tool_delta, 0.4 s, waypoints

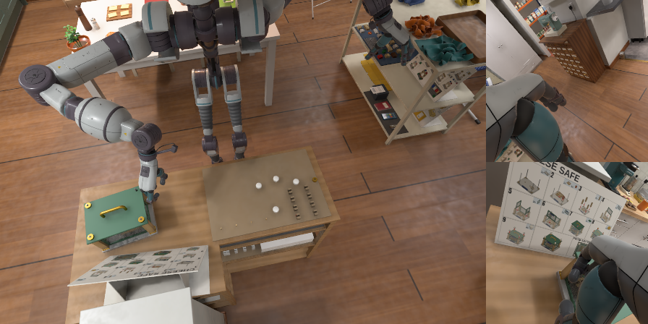R -381 1022 493, 5 100 8, -32 9 -94, 19, tips 24 31 133, 25 86 135, 9 54 93. L 573 801 978, 1 100 1, -96 1 27, 119, tips 22 14 152, 30 -130 154, 6 -130 154. Base. Camera 1210, -3 86 52, 100 4 0

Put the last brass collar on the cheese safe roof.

R629431539501498485501t500500500i499499500m500500500 L500500500500500500500 B500500500
